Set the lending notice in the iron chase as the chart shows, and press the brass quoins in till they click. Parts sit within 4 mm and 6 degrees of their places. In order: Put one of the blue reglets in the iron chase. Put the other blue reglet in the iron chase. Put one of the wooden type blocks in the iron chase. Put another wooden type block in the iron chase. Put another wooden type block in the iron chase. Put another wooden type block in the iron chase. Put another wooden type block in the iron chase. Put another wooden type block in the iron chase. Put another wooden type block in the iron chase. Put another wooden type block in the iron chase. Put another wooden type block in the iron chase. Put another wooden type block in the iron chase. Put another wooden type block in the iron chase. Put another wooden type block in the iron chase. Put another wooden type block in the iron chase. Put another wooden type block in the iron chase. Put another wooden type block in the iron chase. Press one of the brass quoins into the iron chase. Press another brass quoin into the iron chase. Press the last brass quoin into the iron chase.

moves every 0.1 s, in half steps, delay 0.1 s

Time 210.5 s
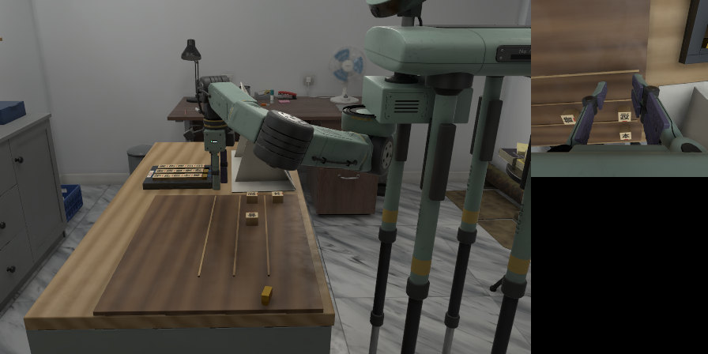C521 R466614529499600500506500600040e510564450

R529500389498506498500
R528502393500506498500
R531502392e606500455
R531500392498504500500e607494463
R533500392498506500500e601506470
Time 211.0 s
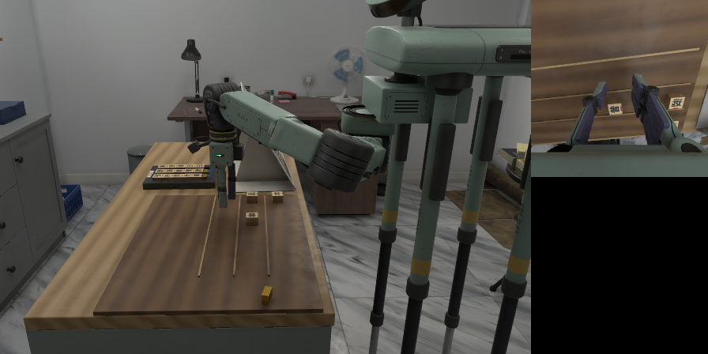C521 R473614500500600500510500599040e536567436

R532500396498506500500e600502478
R534502395498506498500e605492485
R536500395498506498500e598500490
R536500397500506500500e594496499
R536500395500506500500e595486506
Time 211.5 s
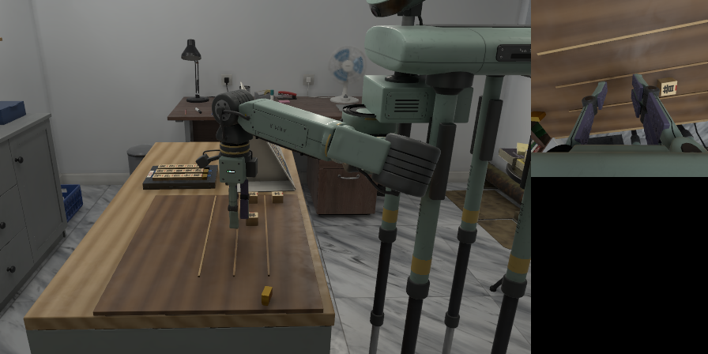C521 R482614473500600501516499599040e562568433

R538500395498506500500
R541500394498506500500
R538502397e563504510
R536500397498504500500e558482517
R538500397498506500500e548490515
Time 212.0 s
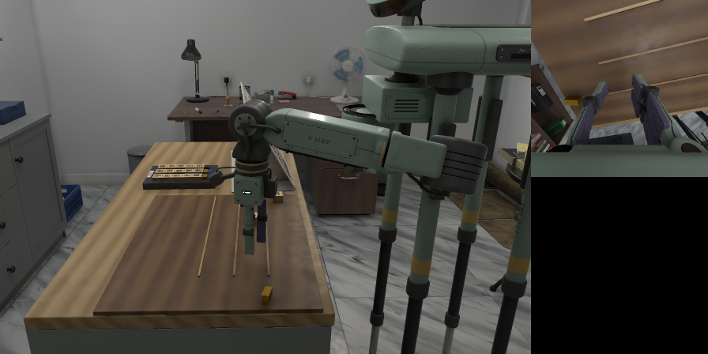C521 R492614446500600500521500598040e581567435

R538502397498506500500
R535506403500504500500
R530510418500504500500
R521516443
R510518469
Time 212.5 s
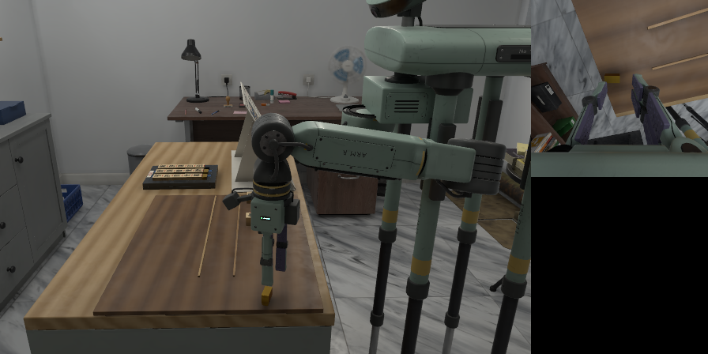C521 R500616423500600501525499597040e589571437

R502512490
hold
R500500502498500500500
hold
R500500500
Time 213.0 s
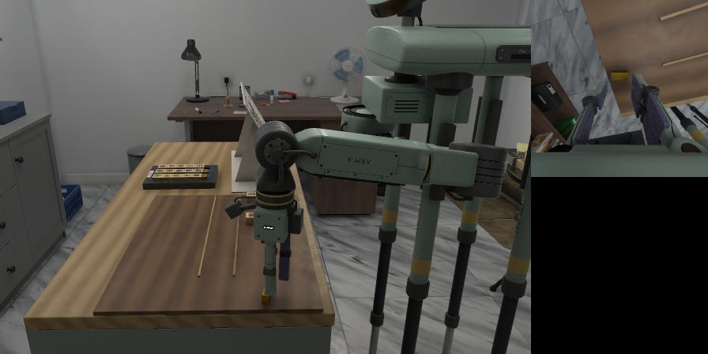C521 R501618422500600500525500597040e589572437

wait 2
R500508500
R500518502
R500522502500498500500
R500520500500498500479
R500514498
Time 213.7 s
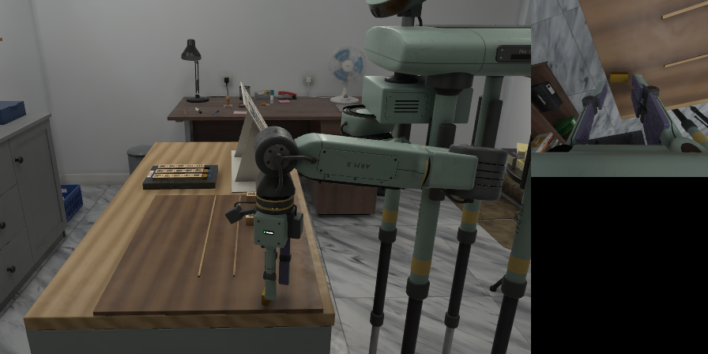C521 R501621422500600500524500597040e589573436

R500508500
hold
hold
hold
hold
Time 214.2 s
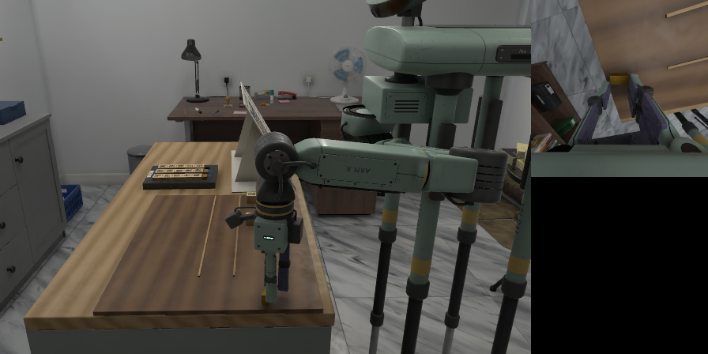C521 R501623422500600500524500597028e589574436

R500486500
R499468504
R491450527
R481446555500498500500
R472460584498496500500
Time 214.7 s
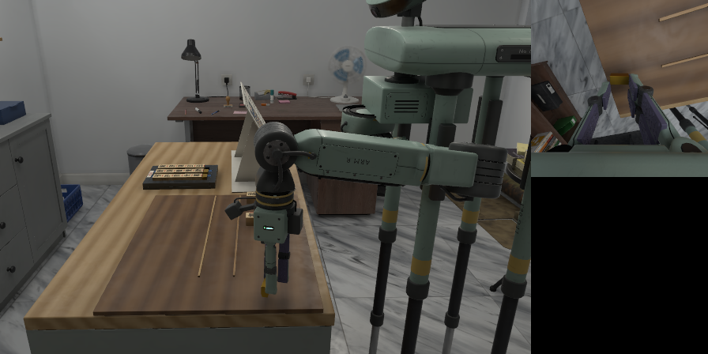C521 R500616426500600500524500597028e587569437

R469482598498494500500
R466496603500494500500
R466500605500494500500
R463500609500496502500
R466500605500496502500
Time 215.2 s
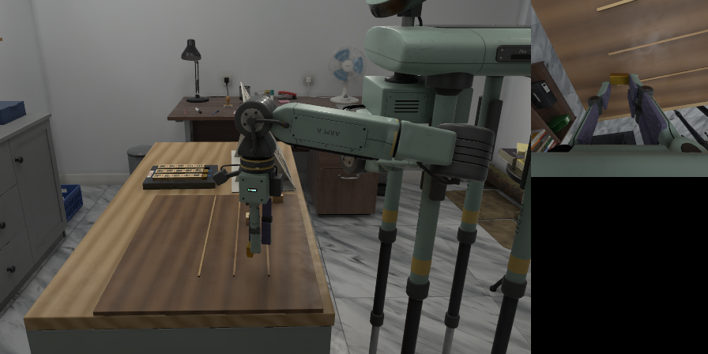C521 R491612451500600498519502598028e578562436

R465500609500494502500
R465500609500494500500
R465500609500496500500
R465500607500496500500e407498499
R463500607500494502500e398504501
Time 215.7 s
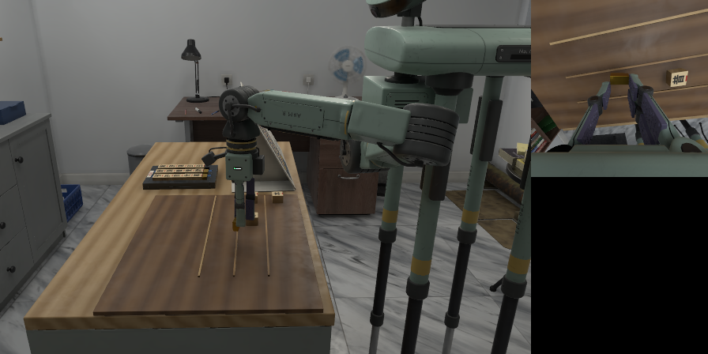C521 R483612479500600496515504599028e558555437

R463500607500494502500e391508508
R465500607500494500500e386504519
R465500607500496500500e390494530
R465500607500496502500e387498540
R465498607498494502500e386504545
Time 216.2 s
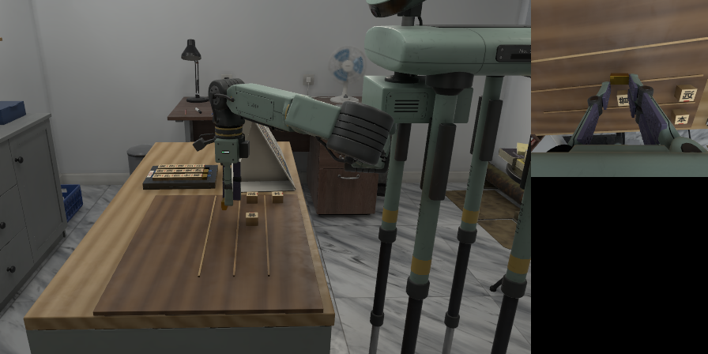C521 R473612507500600495510505599028e529555443

R466500605e394498555
R467500608500496500500e400490566
R469498608500494502500e399510568
R469498608500494502500e404512577
R470500606500494502500e417498584
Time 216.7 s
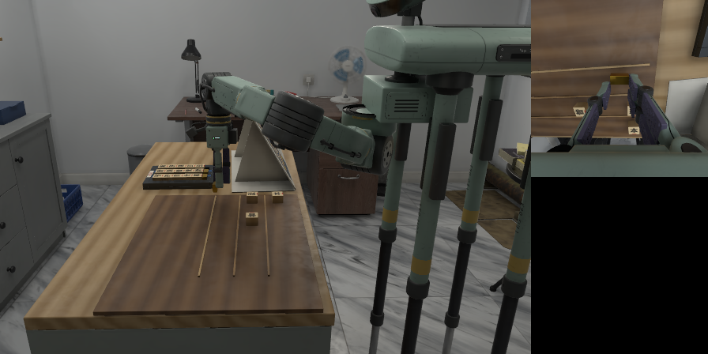C521 R465612535500600493505507600028e502556460

R473500611498496502500e425486594
R475500609498496502500
R475500609500496502500
R477498610500494500500
R479498612500494502500
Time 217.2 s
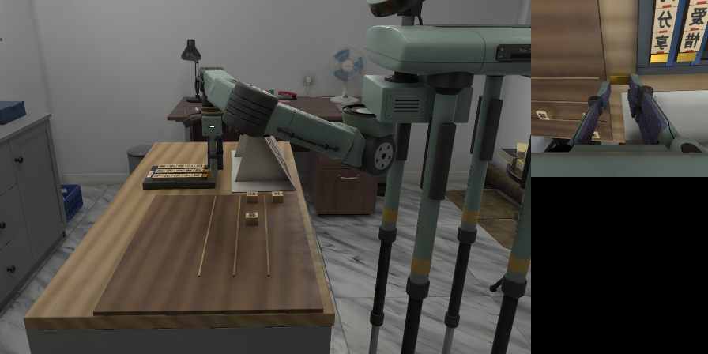C521 R458612564500600491500509600028e485553486

R479500612500494502500
R479502608500496502500
R481506602500496500500
R484512586
R487518557
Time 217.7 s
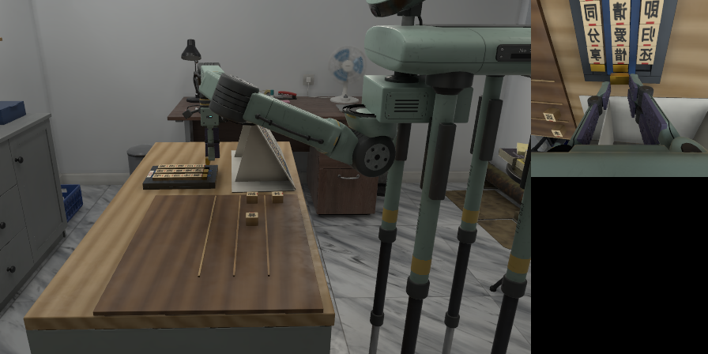C521 R453613594501599489496511599028e477555513

R492520529502500502500
R497514507
hold
hold
hold
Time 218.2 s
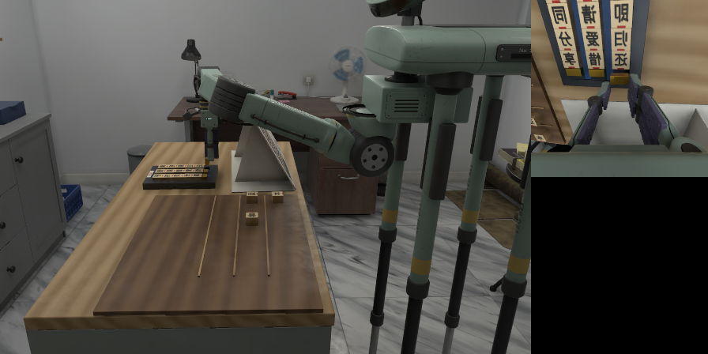C521 R452616597500599490495510599028e476556516

R498512500
R498524500
R500524502
R499514504
R500510500508500501500
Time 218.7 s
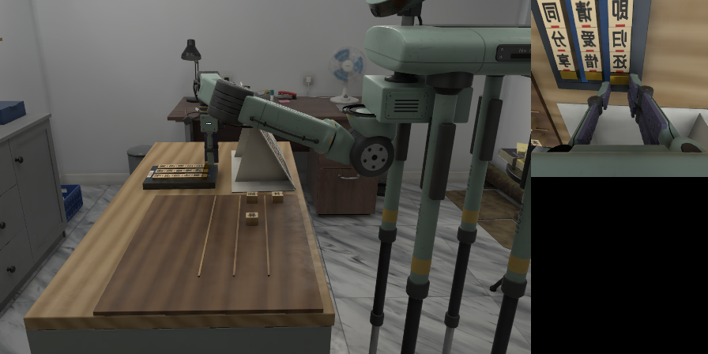C521 R452620598501600490496510599028e476558517

R501512496516500501500
R499514494516500501500
R499516496510500500500
R500518500504500499500
R500522500
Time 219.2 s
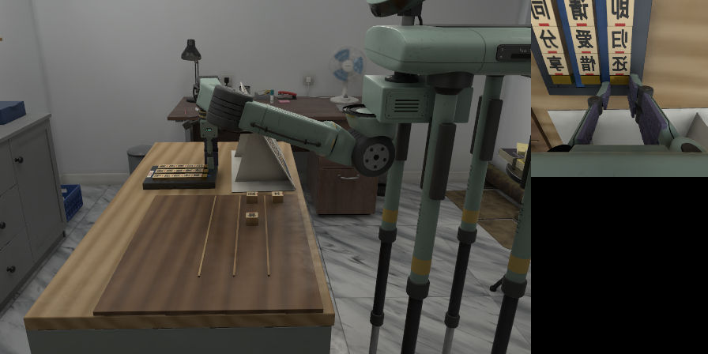C521 R452623597499600500495500600028e475560510

R500524500
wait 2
R500514500
R500506500
R500502500
R500498500
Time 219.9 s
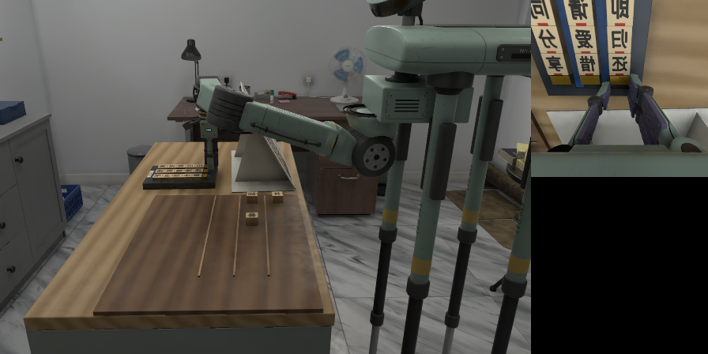C521 R452623597499600500495500600028e475560510

hold
hold
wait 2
R500498500500500500510
R500498500500500500504
hold
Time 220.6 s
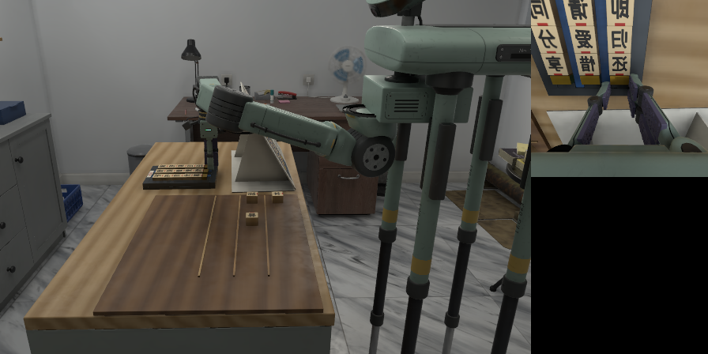C521 R452623597500600500495500600030e476560509

hold
hold
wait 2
R500490500
R500474500
R501448496
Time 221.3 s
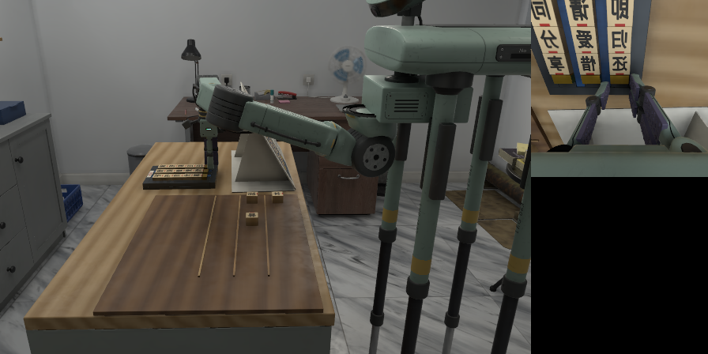C521 R452620597500600500495500600032e476559510

R500428492500500500538
R497414483
R496412477e514470488
R497418473
R497436473
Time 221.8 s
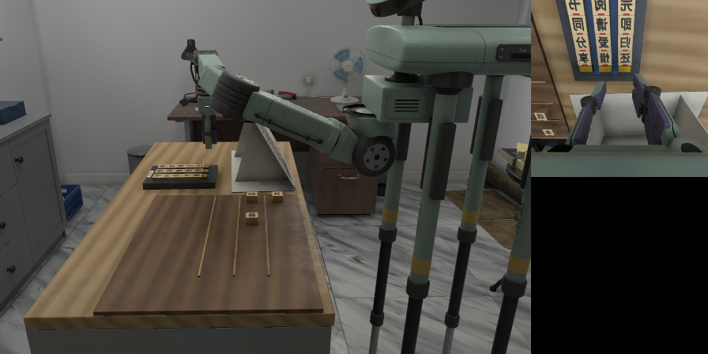C521 R451599592500600500495500600052e480551507

R499456482
R498472487e501502496
R499488494
hold
R500500500
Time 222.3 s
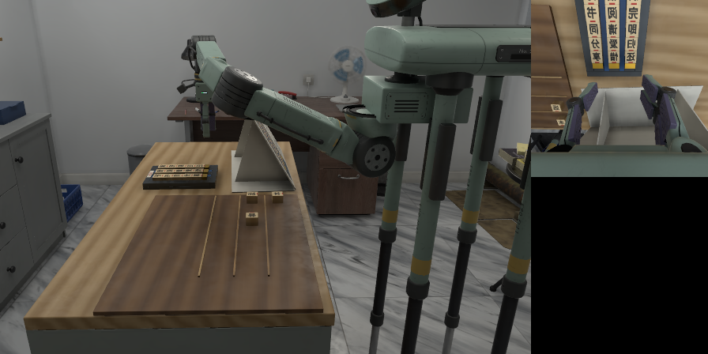C521 R451593589500600500495500600070e481550506

hold
hold
hold
hold
hold
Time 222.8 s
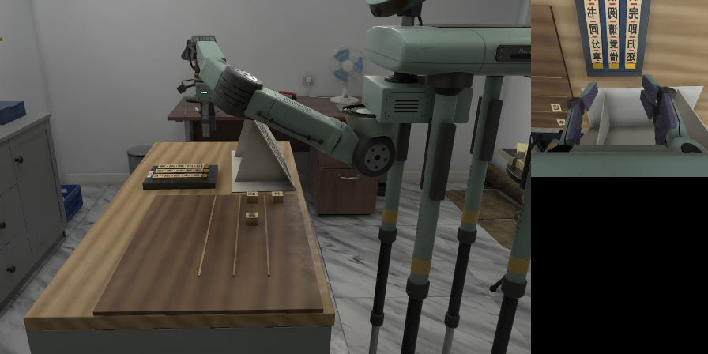C521 R451593589500600500495500600070e480550506

hold
hold
hold
hold
hold
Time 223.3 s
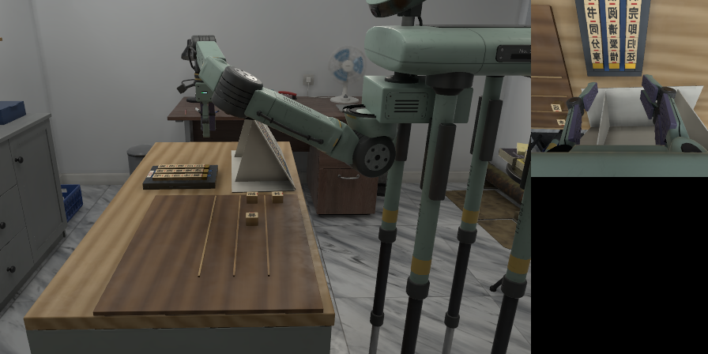C521 R451593589500600500495500600070e480550506

done
